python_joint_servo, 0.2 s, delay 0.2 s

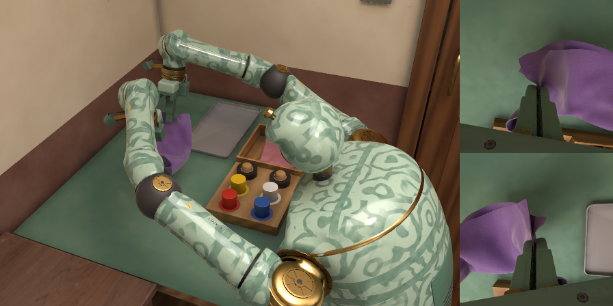R joints 129 25 -84 50 147 -125 61, 710 -202 168, 6 22 -97, 22 -96 -20, 3. L joints 131 -1 -88 50 141 -110 102, 664 -43 156, 9 -20 -98, 21 -95 22, 3. Torso joints 95. Base. Camera -38 807 955, 39 -70 -59, -88 -47 -3
right.servo_j([2.254, 0.429, -1.459, 0.878, 2.564, -2.184, 1.072])
right.gripper.move(0.003)
left.servo_j([2.293, -0.021, -1.532, 0.881, 2.464, -1.919, 1.782])
left.gripper.move(0.003)
torso.move(0.095)
base.move(0.000, 0.000, 0.000)

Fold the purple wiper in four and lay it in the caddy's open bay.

right.servo_j([2.259, 0.297, -1.398, 0.550, 2.508, -2.227, 0.823])
right.gripper.move(0.001)
left.servo_j([2.309, -0.071, -1.528, 0.797, 2.412, -1.858, 1.817])
left.gripper.move(0.000)
